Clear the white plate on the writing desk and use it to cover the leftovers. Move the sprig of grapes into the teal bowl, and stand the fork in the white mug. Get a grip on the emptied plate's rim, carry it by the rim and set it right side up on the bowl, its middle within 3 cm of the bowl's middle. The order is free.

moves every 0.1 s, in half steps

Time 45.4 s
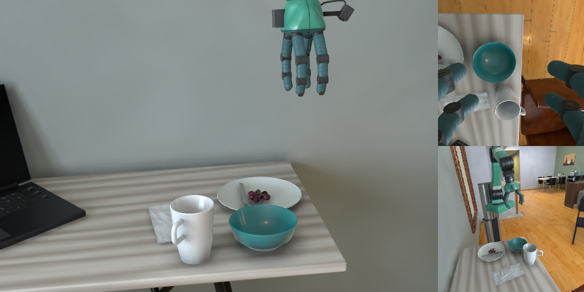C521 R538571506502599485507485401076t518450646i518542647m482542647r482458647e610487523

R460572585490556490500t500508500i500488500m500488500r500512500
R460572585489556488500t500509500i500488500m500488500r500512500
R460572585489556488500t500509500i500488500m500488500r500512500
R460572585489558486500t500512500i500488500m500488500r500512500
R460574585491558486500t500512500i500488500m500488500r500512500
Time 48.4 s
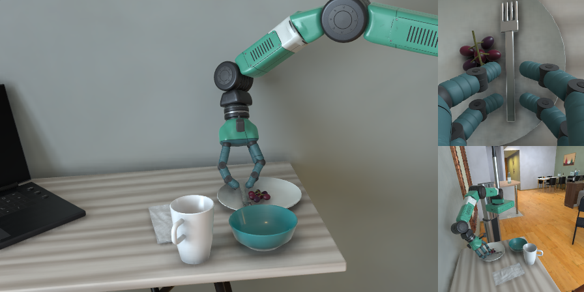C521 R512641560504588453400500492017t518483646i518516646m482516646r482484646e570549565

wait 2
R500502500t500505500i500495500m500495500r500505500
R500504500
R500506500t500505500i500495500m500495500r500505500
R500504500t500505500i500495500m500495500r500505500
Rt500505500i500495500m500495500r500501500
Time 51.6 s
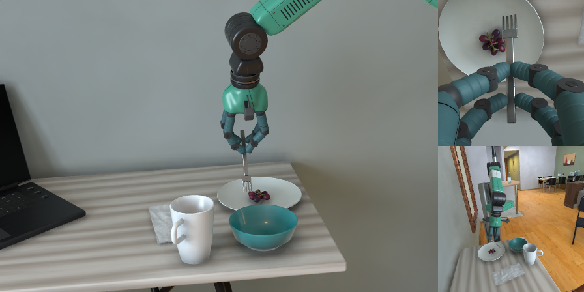C521 R513612547498597526400500492000t518493646i518506646m482510647r482488647e580514530

R478468466502482502500
R467448446503472503500
R460440433503466503500
R457432426505464505500
R453434420505462505500
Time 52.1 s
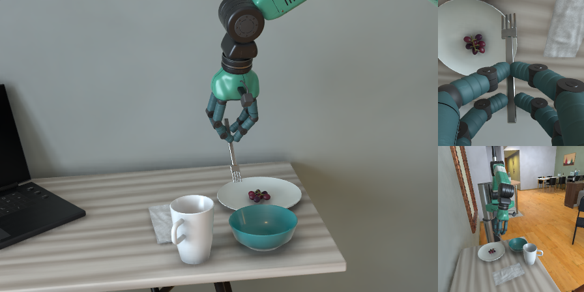C521 R505601536490596526404498472000t518493646i518506646m482510647r482488647e581512523

R450442417507460505500
R448456415507460505500
R447472411509462504500
R447486411510464506500
R446496414510466506500
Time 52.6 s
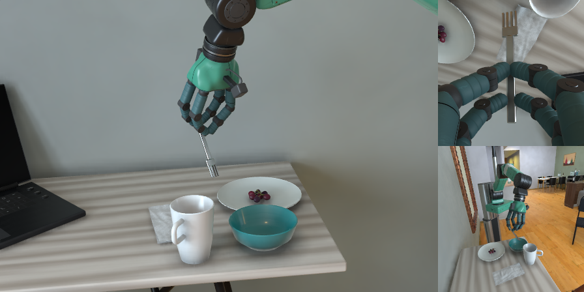C521 R491589512476593527421498439000t518493646i518506646m482510647r482488647e579518512

R448502417509468504500
R458506432507474505500
R470504447507480503500
R484500473
R493502489500496502500
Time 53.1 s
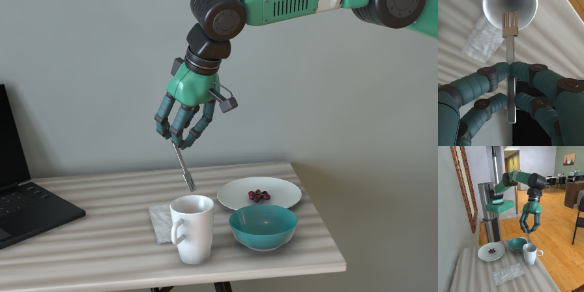C521 R482589497468591528435500424000t518493646i518506646m482510647r482488647e573533502

R498500500
hold
hold
hold
hold
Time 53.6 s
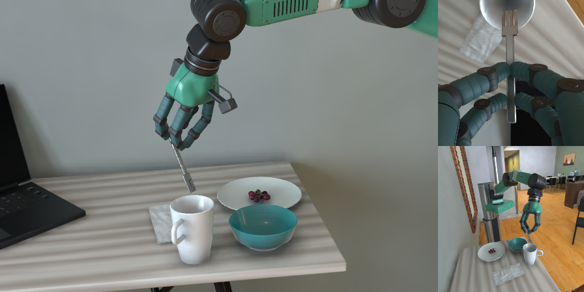C521 R481590496467591527435500424000t518493646i518506646m482510647r482488647e574532503

hold
hold
hold
hold
R494520508
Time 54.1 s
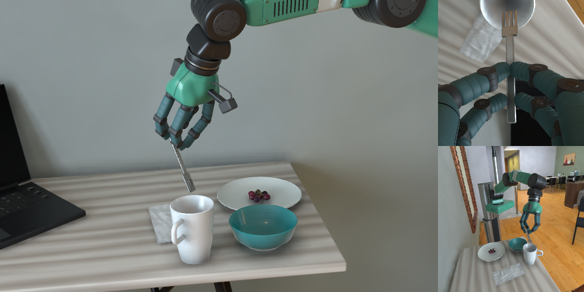C521 R481589496467591527435499424000t518493646i518506646m482510647r482488647e574532503

R487538515500500498500
R489554513497500495500
R497556505494500493500
R509562494491500490500
R514562489489500486500
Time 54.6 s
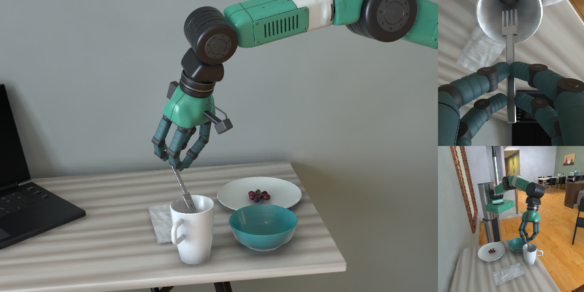C521 R480600498471592525435500424000t518493646i518506646m482510647r482488647e570538504

R517564486486500485500
R517560486486500485500
R516552488489500486500
R512544489489500488500
R508534492492498492500
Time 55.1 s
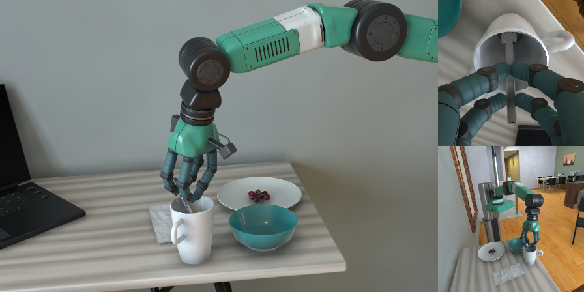C521 R484616495484598514435500424000t518493646i518506646m482510647r482488647e567547505

R507526494494500493500
R503514497
hold
hold
hold
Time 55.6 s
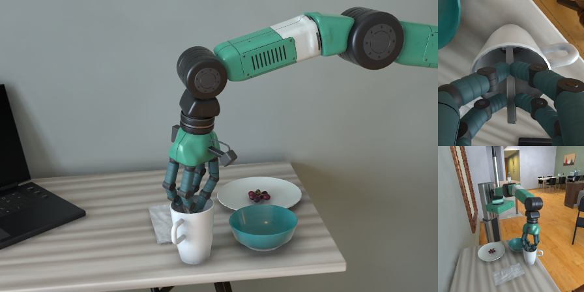C521 R485620494487598512435500424000t518493646i518506646m482510647r482488647e566550506

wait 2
Rt500501500i500499499m500495498r500505498
Rt500496500i500504500m500500499r500501499
Rt500493501i500508501m500504500r500498500
Rt500493501m500504500r500497500
Rm500503500r500497500
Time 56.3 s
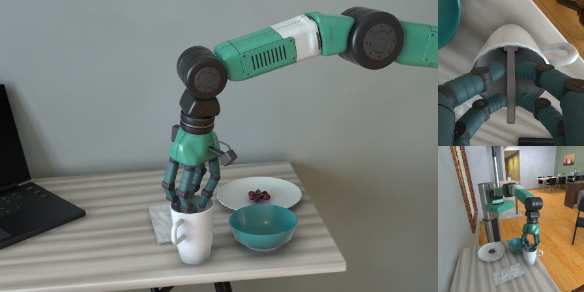C521 R485620494487598512435500424011t518486647i518513647m482514647r482486647e566550506

Rr500498500
Ri500501500
hold
hold
R502476498t500491500i500510500m500509500r500491500
R504452499500498498500t500479500i500521500m500521500r500479500
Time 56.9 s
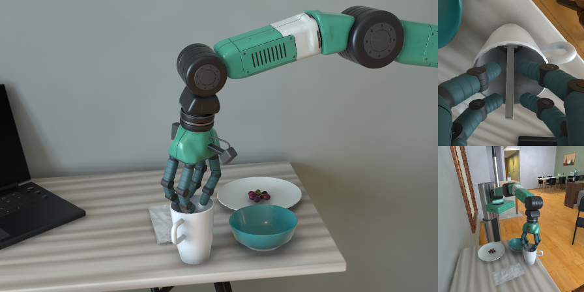C521 R485619494487598512435500424018t518483647i518516647m482517647r482483647e566549506

R513440511500494498500t500474500i500527500m500526500r500474500
R522448532499488496500
R536462561499478494500
R546478586500470492500
R558496604500462490500i500501500
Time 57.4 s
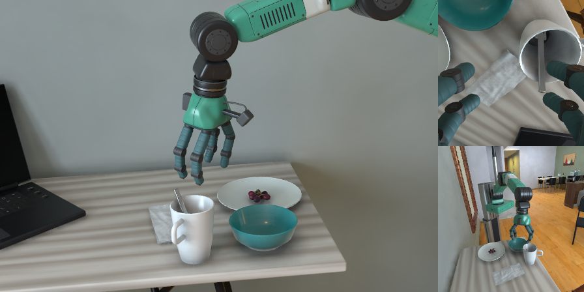C521 R493607507489599509450503414070t518457647i518543647m482542647r482458647e572530513

R562510611500458490500
R567524614498456490500
R567534614498458490500
R568540612498458490500
R566542610498458490500
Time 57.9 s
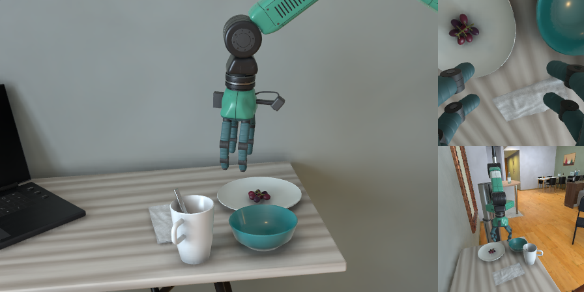C521 R510615535495600504485503401070t518457647i518543647m482542647r482458647e579515530

R563546605496456491500
R554552594496458493500
R539558565497464495500
R520558532499472494500
R507542511499482496500
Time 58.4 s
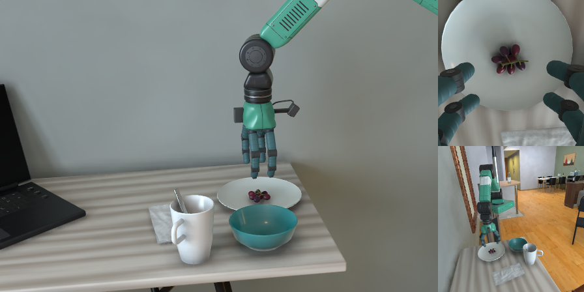C521 R521628552500600500516500401070t518457647i518543647m482542647r482457647e579516543

hold
hold
hold
hold
hold
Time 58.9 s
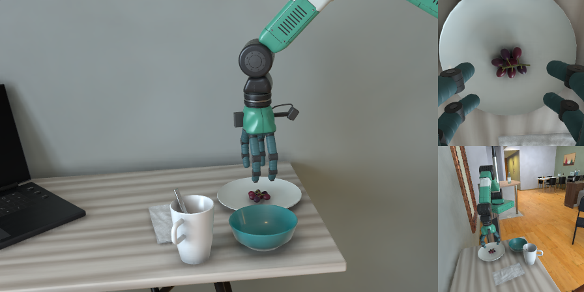C521 R521629552500600500517500402070t518457647i518543647m482542647r482457647e578518543

R500516502500518500500t500502500i500498500m500498500r500502500
R499534504500534500500t500505500i500495500m500495500r500505500
R497546505500542500500
R497546505500538500500t500505500i500495500m500495500r500505500
R500542502500526500500t500501500i500499500m500499500r500501500
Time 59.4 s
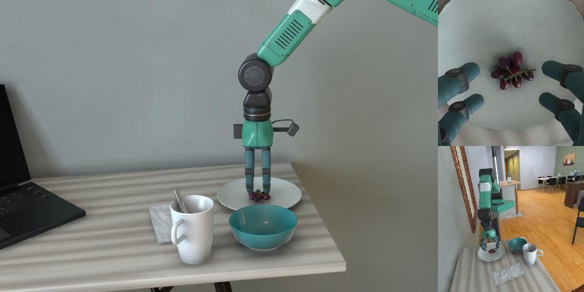C521 R521638553500600500490500401059t518463647i518538647m482537647r482463647e575523544

R500536502500512500500t500510498i500486498m500487498r500513498
R500532500500504500500t500503500i500497500m500497500r500503500
R498528500t500512498i500484497m500484497r500516497
R500518500t500497501i500504501m500504501r500496501
hold
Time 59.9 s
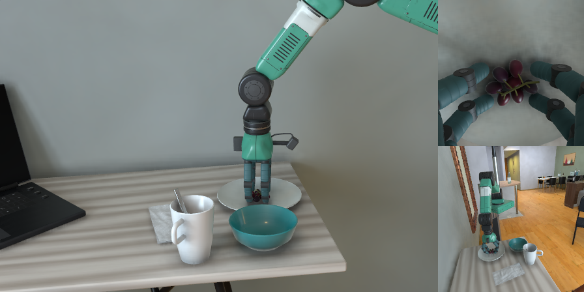C521 R520645553500600500487500401043t518469646i518529646m482529646r482471646e572528545

Ri500508501
R500502500t500498500i500505500r500495500
hold
Rt500506500i500495500m500495500r500504500
Rt500505500i500495500
Rt500506500i500495500
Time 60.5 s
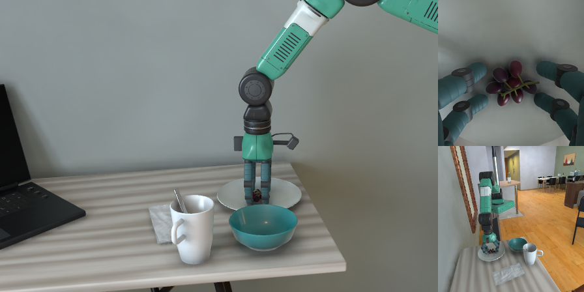C521 R520644553500600500487500401046t518470647i518532647m482531647r482468646e572528545

Rt500506500i500495500m500495500r500505500
Rt500506500i500495500m500495500r500505500
Rt500506500i500495500m500495500r500505500
Rt500506500i500495500m500495500r500505500
Rt500506500i500495500m500499500r500505500
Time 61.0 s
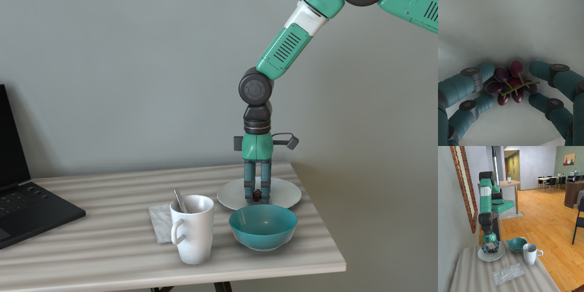C521 R520644553500600500487500401032t518477647i518525647m482526647r482474647e572528545

Rt500502500i500499500m500499500r500501500
Rt500505498i500494498m500493498r500505498
Rt500506497i500491497m500489497r500508497
Rr500508498
Rm500491498
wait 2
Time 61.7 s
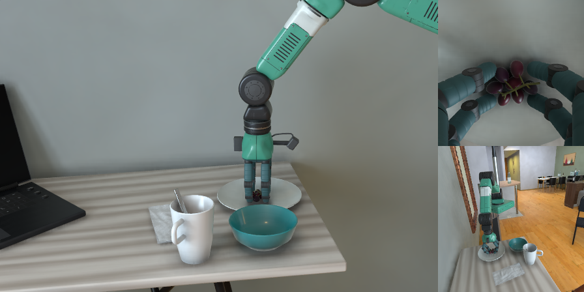C521 R521645553500600500487500401029t519479646i518524646m482525646r482476646e572528545

R500484500
R500462500500496500500
R500436498500490500500
R501420494500482500500
R497418470500474500500
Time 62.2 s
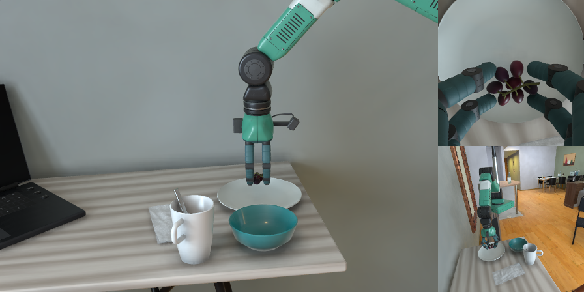C521 R521631552500600500495500400029t519479646i518524646m482525646r482476646e576520544

R499432441500470500500
R498460410500468500500
R498486390500470500500
R498502382500470500500
R495504380500472500500
